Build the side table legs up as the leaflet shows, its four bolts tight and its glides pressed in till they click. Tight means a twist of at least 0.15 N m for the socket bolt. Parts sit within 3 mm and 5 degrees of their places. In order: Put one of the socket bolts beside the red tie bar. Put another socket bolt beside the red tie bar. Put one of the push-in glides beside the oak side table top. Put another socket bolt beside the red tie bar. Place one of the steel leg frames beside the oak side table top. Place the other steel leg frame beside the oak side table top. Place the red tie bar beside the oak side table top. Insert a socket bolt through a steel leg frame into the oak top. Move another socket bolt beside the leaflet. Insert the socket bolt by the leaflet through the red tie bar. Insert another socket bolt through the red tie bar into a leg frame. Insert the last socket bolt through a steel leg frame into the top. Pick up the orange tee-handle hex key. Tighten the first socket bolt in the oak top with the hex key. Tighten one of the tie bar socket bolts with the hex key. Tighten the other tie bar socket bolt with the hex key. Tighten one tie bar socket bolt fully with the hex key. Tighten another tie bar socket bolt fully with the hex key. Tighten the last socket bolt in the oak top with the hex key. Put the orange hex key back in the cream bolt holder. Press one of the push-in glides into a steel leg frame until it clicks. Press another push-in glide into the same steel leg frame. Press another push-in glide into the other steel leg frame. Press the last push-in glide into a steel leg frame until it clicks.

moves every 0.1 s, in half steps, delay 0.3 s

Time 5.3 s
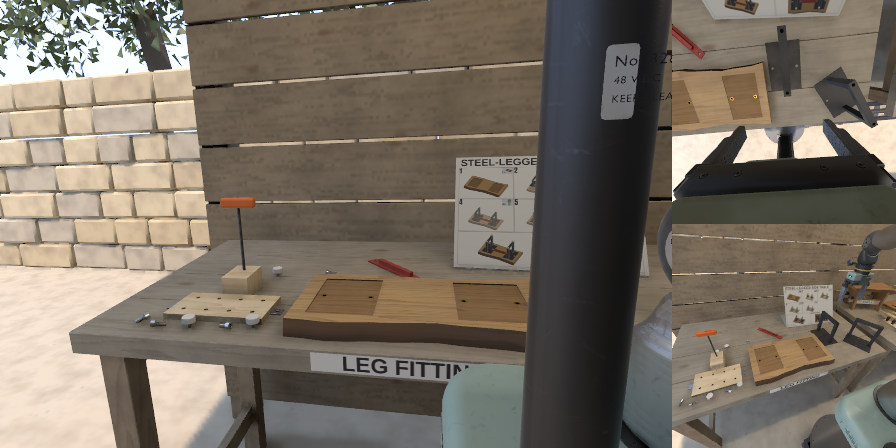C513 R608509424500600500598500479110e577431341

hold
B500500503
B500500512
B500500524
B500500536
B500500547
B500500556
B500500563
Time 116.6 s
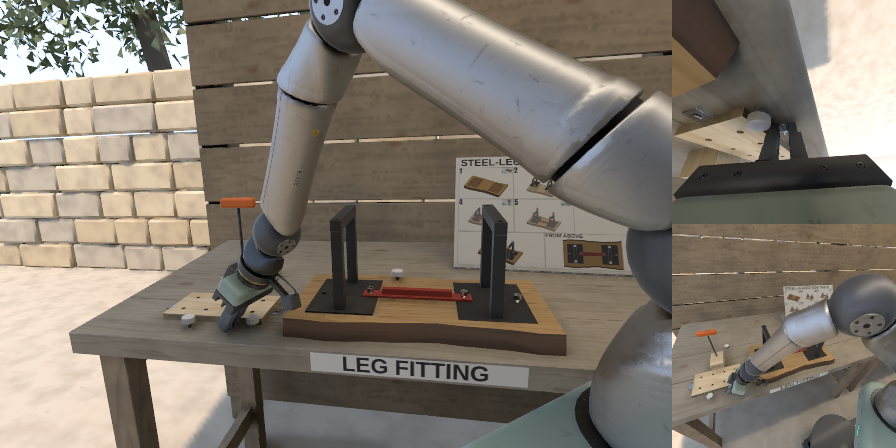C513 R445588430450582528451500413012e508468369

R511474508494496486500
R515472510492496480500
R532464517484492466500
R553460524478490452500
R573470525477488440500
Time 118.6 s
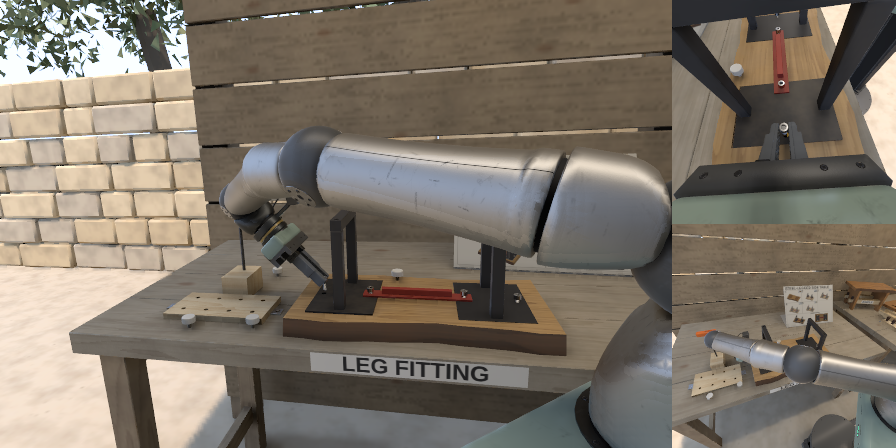C513 R491575448569571486480500402012e494512380

R499502502
R496506503498502499500
R497508501
R497510501
R498510499
R500512500
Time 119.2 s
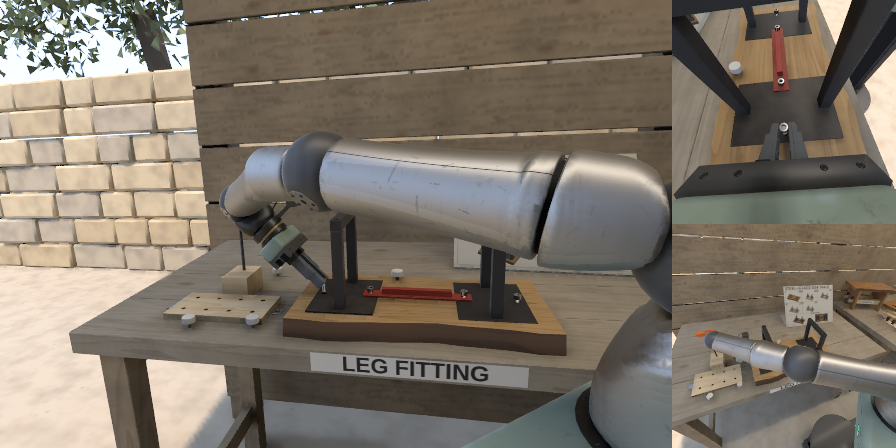C513 R490576448569570485479499402012e495514382

R500508500
R500508500
R500506500
hold
hold
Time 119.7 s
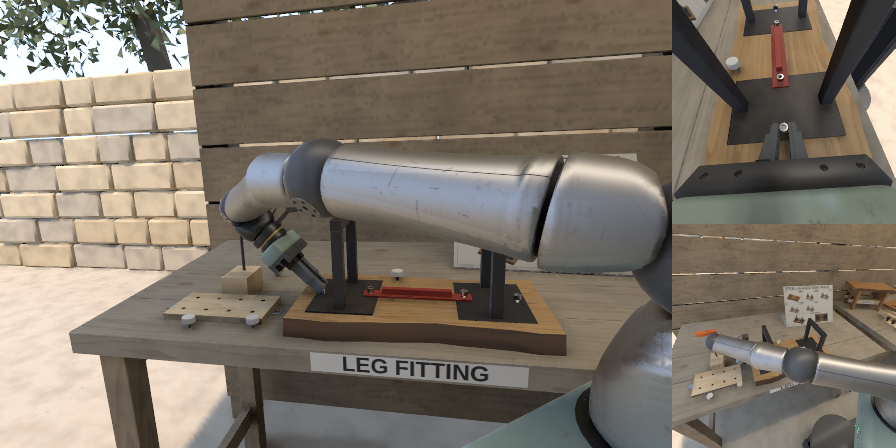C513 R490579448569570485479499402012e495516382

R500500500500500500514
hold
hold
hold
hold
hold
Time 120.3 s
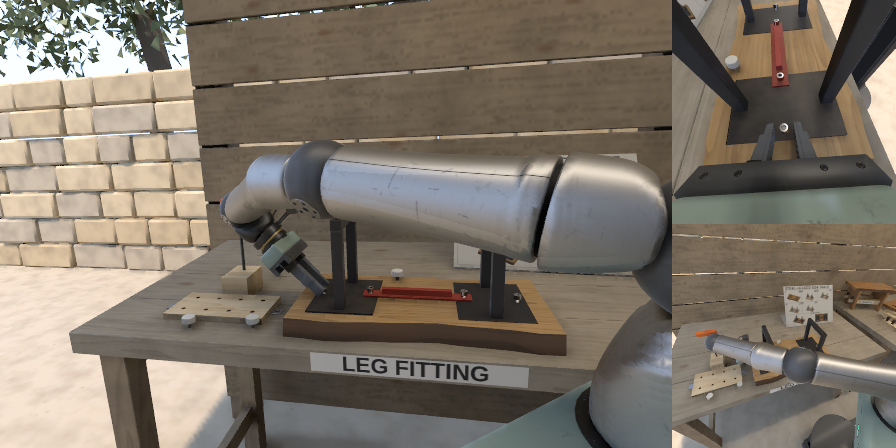C513 R490579448569570485479499402026e495516382

R500498500
R500488500e499488497
R500472500e497472496
R500458500e498458499
R500452500e500450500
R500448500e501448498
R500450500e499452497
R500458500e498458499
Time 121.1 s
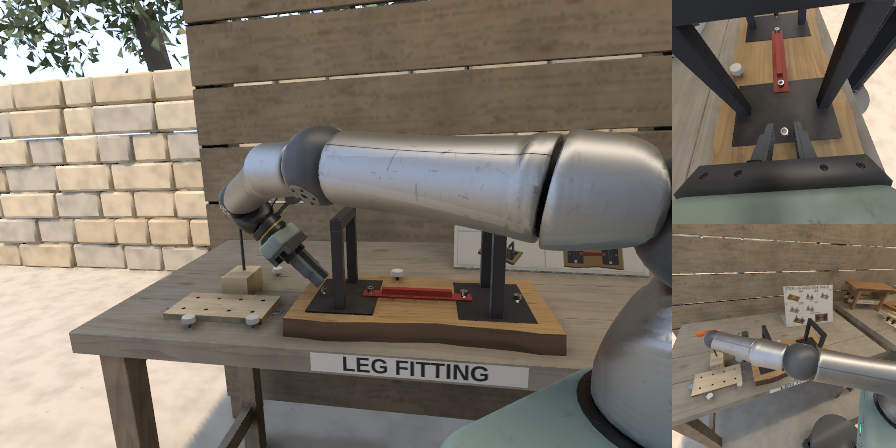C513 R490572448569570485479500402026e495508382

R500474500e502470501
hold
hold
hold
hold
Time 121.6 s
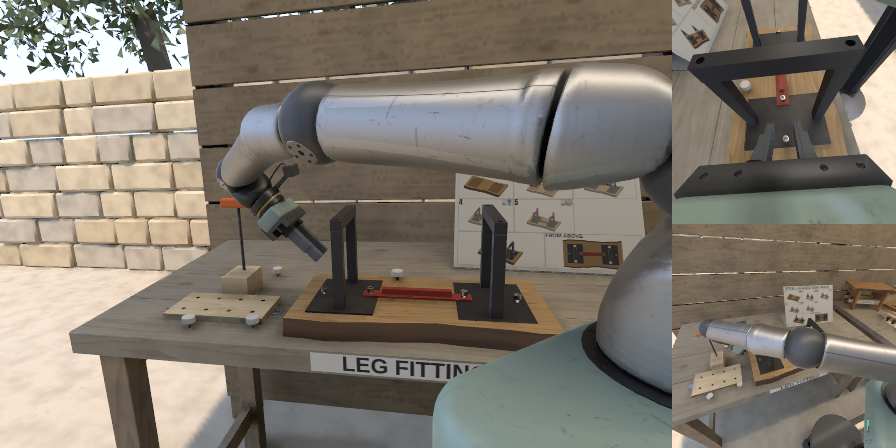C513 R490561448569570485479500402026e495498382

hold
hold
Re507490508
Re512484511
Re516482513
Re514486512
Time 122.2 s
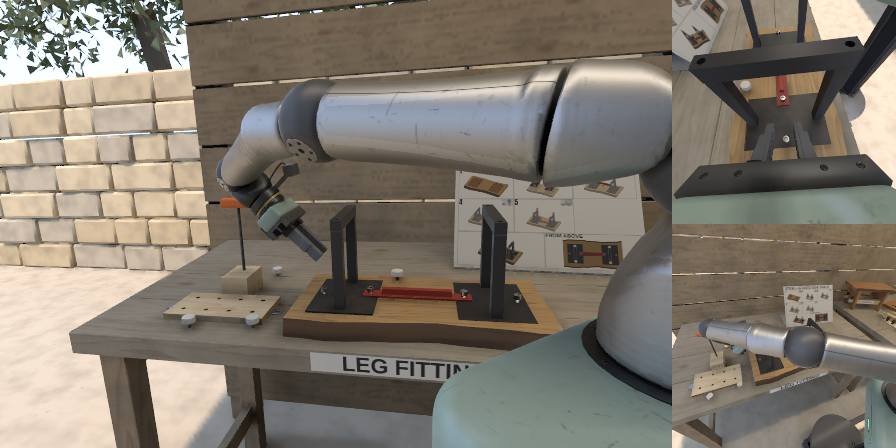C513 R490561448569570485479499402026e496498382

Re517486516
Re519486515
Re517490516
hold
Re510496507
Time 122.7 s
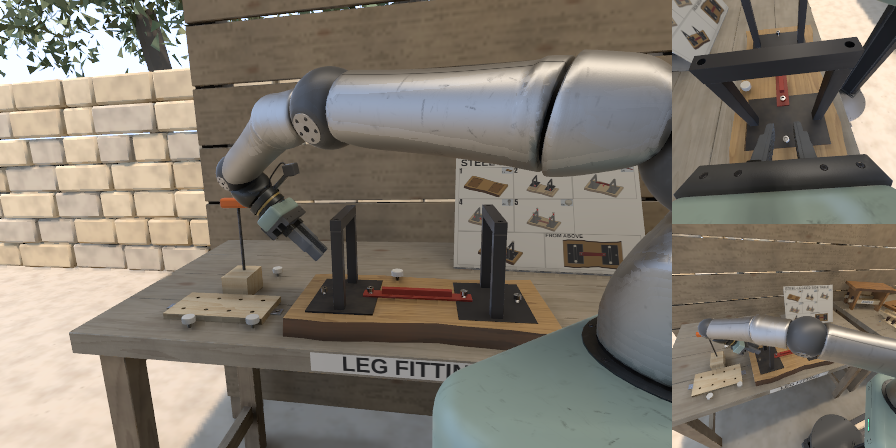C513 R490561448569570485479500402026e500494387

hold
hold
hold
R495494504502492501520
R491490509501484503500
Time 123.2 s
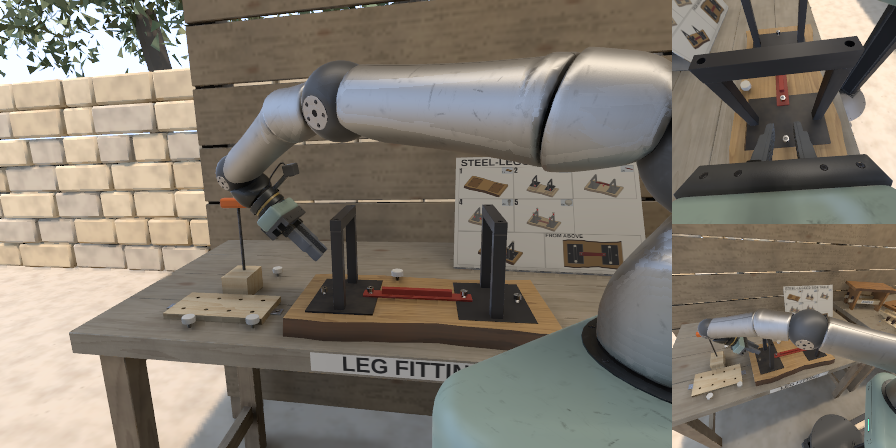C513 R490561448569570485479500402026e502493388

R484480514500468504500
R477472522499454506500
R470462527499440506500
R462458532499430506500
R457454534498424508500
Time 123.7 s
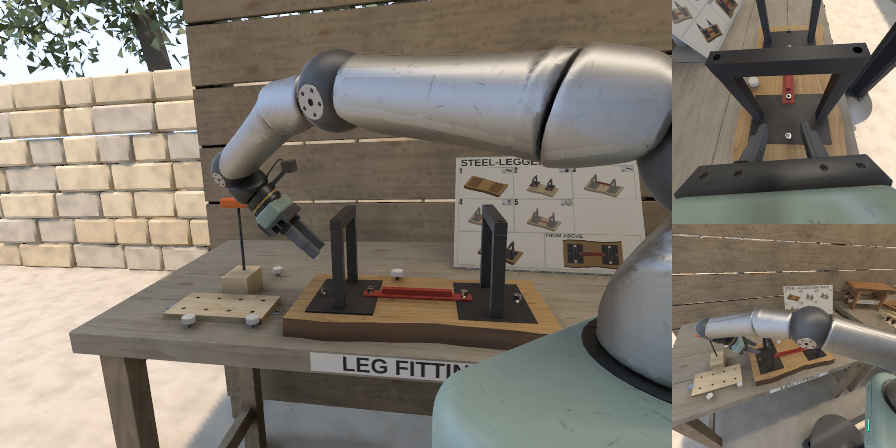C513 R488558451569572498497499400046e500485384

R454452535497422510500
R454452532495422509500
R452454531494422506500
R453458529494422506500
R454462527495422504500
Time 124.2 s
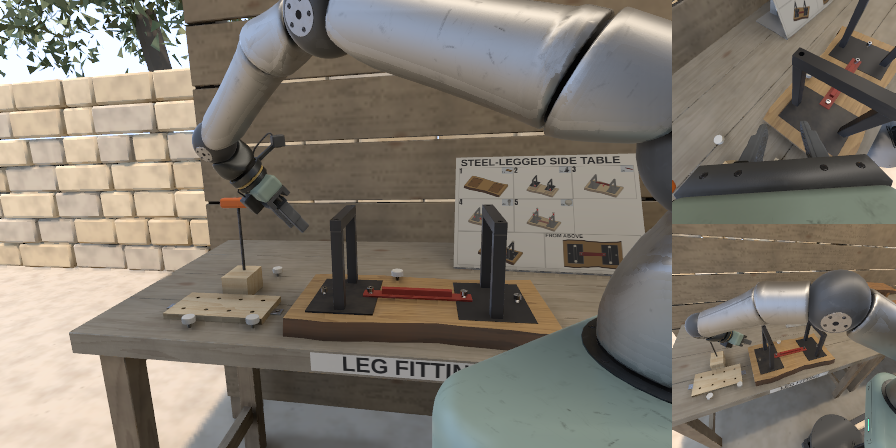C513 R476546460550577539562499422046e502462373

R455466526494420503500
R454472523495418502500
R458478523495418502500
R458484519496420500500
R461486518496420500500
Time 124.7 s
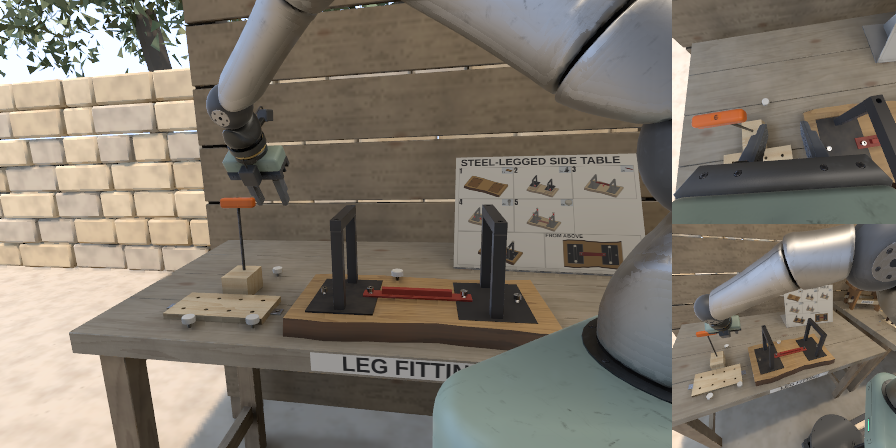C513 R463535467508582557599499487046e515447373

R461486518496420500500e588524581
R462486520496418498500
R460486520496416498500
R458488523496422498500
R463492528496430498500
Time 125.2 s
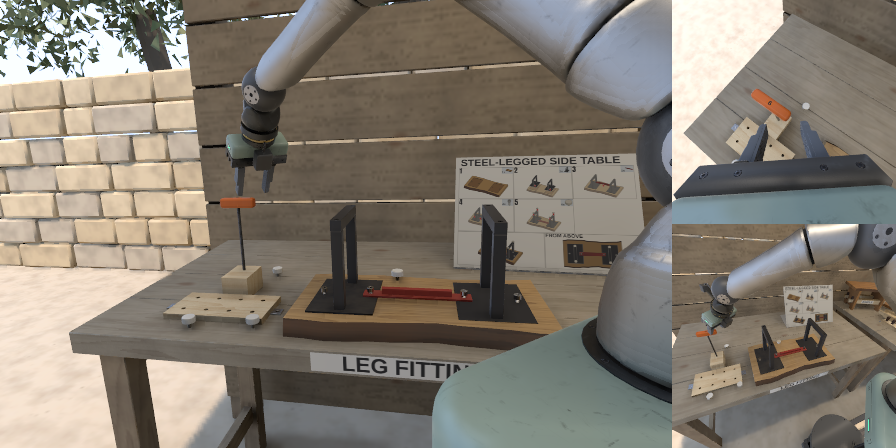C513 R452531472467584544579499561046e535451392

R468502526498446499500
R475510521500462500500
R485512510500478500500
R495512504
R499506502500498500500
